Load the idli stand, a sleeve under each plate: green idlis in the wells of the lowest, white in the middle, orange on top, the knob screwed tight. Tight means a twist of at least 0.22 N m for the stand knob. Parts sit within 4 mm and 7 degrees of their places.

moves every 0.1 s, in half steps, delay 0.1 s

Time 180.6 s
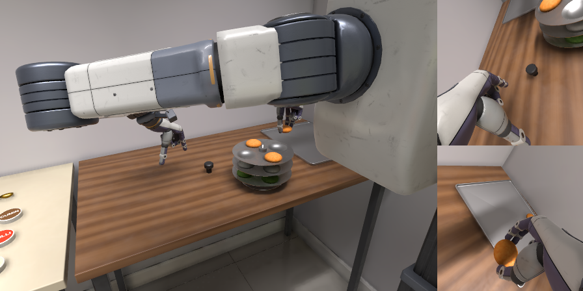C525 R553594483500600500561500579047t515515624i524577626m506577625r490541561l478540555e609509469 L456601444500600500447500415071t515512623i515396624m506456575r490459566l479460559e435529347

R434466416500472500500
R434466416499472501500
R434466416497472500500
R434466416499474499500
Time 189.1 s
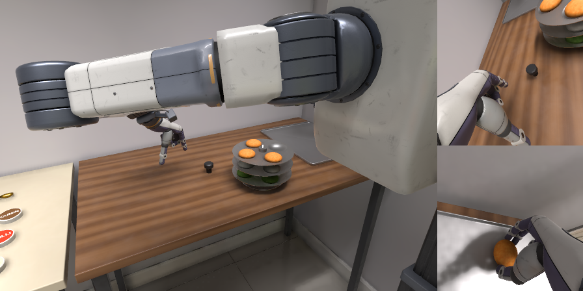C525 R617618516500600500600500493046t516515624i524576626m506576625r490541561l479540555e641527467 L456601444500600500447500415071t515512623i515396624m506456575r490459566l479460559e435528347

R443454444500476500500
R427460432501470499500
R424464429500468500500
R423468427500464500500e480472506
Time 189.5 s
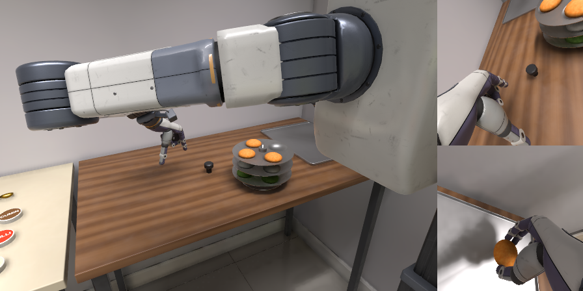C525 R604609504500600500599500512046t516515624i524576626m506576625r490541561l479540555e642521468 L456601444500600500447500415071t515512623i515396624m506456575r490459566l479460559e435528347

R424470429500464500500
R423470430500462500500
R427470432497462500500
R427470432497464500500
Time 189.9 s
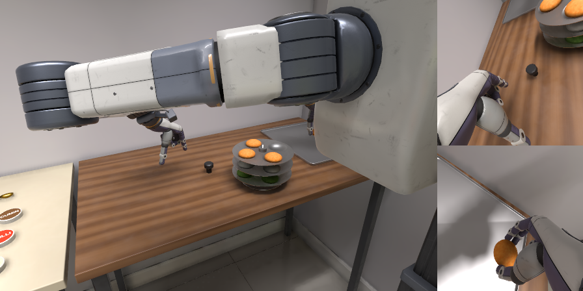C525 R587602489500600501592500539046t516515624i524576626m506576625r490541561l479540555e634517469 L456601444500600500447500415071t515512623i515396624m506456575r490459566l479460559e435528347

R426472430500462500500
R426472433500462500500
R427472432500462500500
R424472429500464500500
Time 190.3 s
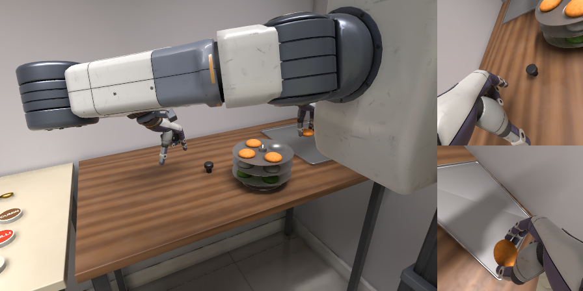C525 R571596474500600501578500563046t516515624i524576626m506576625r490541561l479540555e623514470 L456601444500600500447500415071t515512623i515396624m506456575r490459566l479460559e435528347

R421474426499464501500e419480494
R423476427497464500500e414460488
R421476426499464499500e406462481
R426488430500470500500
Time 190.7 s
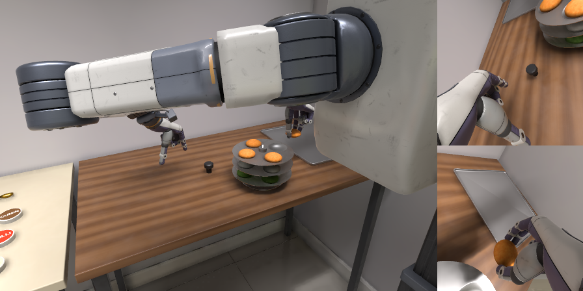C525 R554590459500600500558500582046t516515624i524576626m506576625r490541561l479540555e604507468 L456600444500600500447500415071t515512623i515396624m506456575r490459566l479460559e435528347

R433506437500474500500
R454522458500482500500
R481532482499492501500
R497528497
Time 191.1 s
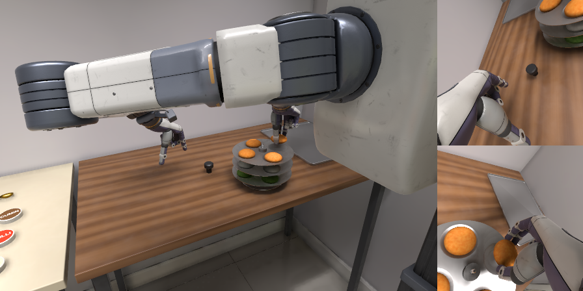C525 R541592448501600501543499590046t516515624i524576626m506576625r490541561l479540555e592510465 L456601444500600500447500415071t515512623i515396624m506456575r490459566l479460559e435528347

hold
R500502500
hold
hold
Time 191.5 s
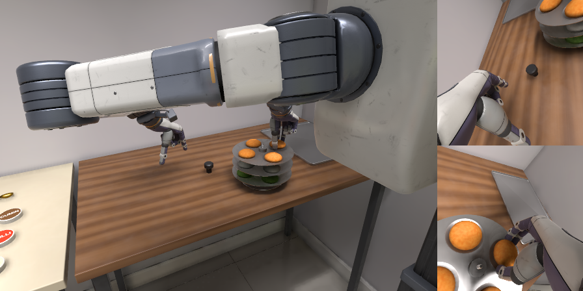C525 R541595448500600500543500590046t516515624i524576626m506576625r490541561l479540555e592512465 L456601444500600500447500415071t515512623i515396624m506456575r490459566l479460559e435528347

hold
R503478500
R504462499500498500500
R510480493
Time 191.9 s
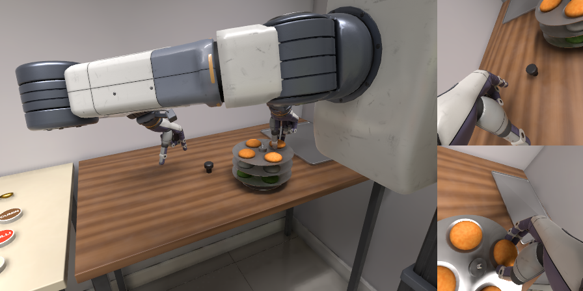C525 R541592448500600500543500590046t516515624i524576626m506576625r490541561l479540555e593509465 L456601444500600500447500415071t515512623i515396624m506456575r490459566l479460559e435528347

R514508491
R511524494
R504526499
R500516500
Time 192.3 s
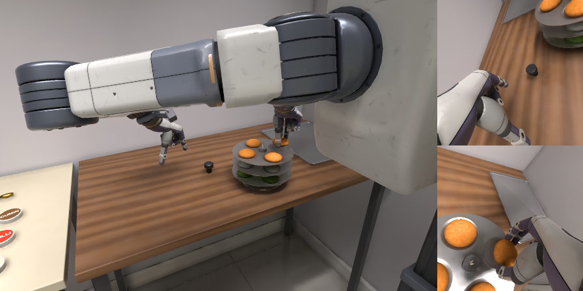C525 R544593446500600500542500591046t516515624i524576626m506576625r490541561l479540555e593511466 L456601444500600500447500415071t515512623i515396624m506456575r490459566l479460559e435528347

hold
hold
R500500500
R499500501
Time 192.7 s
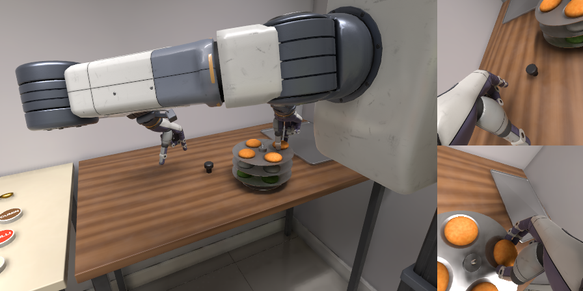C525 R544595446500600500542500591046t516515624i524576626m506576625r490541561l479540555e593511466 L456601444500600500447500415071t515512623i515396624m506456575r490459566l479460559e435528347

R492502506
R486502509
R489500506
hold
